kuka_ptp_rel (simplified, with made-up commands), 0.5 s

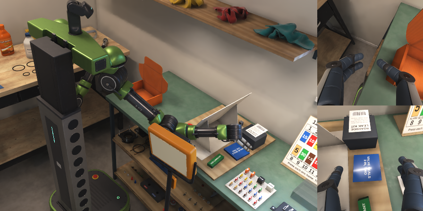R joints 63 46 62 54 -112 41, 517 -755 113, 61 -17 -77, -18 -98 7, 126, tips 0 -74 146, 12 73 147, -12 73 147. L joints 7 -4 140 35 -94 101, 502 218 118, 56 16 -81, 26 -96 0, 30, tips 0 24 145, 12 -23 146, -12 -23 146. Torso joints 595. Base. Camera -791 -1330 1315, 60 54 -59, 70 -72 5

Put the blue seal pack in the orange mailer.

R: PTP_REL {A1 -0.13, A2 -0.25, A3 -0.91, A4 -0.24, A5 0.02, A6 -1.41}
L: GRIP(32.1)
L: SET_thumb({thumb_x 0.0, thumb_y 4.0, thumb_z 2.6})
L: SET_index({index_x 0.0, index_y -2.6, index_z 1.6})
L: SET_middle({middle_x 0.0, middle_y -3.0, middle_z 1.9})
